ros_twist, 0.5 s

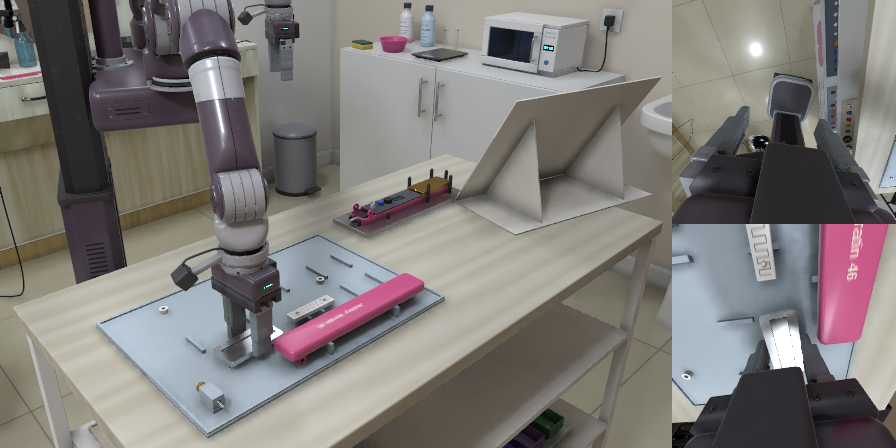R 66 -661 27, 0 0 -100, 45 -89 -1, 45. L 332 108 236, 0 0 -100, 0 -100 0, 94. Base. Camera -70 -1414 572, 30 85 -43, 94 -34 0

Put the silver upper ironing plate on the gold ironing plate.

right_twist: {linear: {x: 0.005, y: 0.010, z: 0.104}, angular: {x: 0.00, y: 0.00, z: 0.00}}
right_gripper: {position: 0.035}
left_twist: {linear: {x: 0.000, y: 0.000, z: 0.000}, angular: {x: 0.00, y: 0.00, z: 0.00}}
left_gripper: {position: 0.094}
cmd_vel: {linear: {x: 0.000, y: 0.000}, angular: {z: 0.000}}
